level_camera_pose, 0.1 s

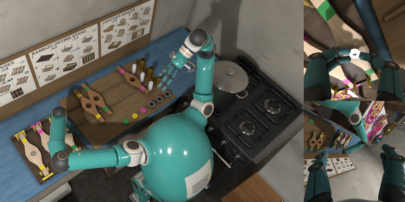R 172 964 743, -53 75 -41, -6 -51 -86, 126, tips 0 -75 146, 12 74 147, -12 74 147. L -303 1546 745, 0 100 1, 100 0 8, 17, tips 0 19 130, 12 -16 131, -12 -15 131. Base. Camera 1600, 11 83 54, 99 -13 0
R543741436447575459494449414126t500500500i500500500m500500500 L424886436500600501600500508017t500500500i500500500m500500500 B500500500

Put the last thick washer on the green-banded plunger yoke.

L424889436500600501600500508003t500497499i500502498m500502499
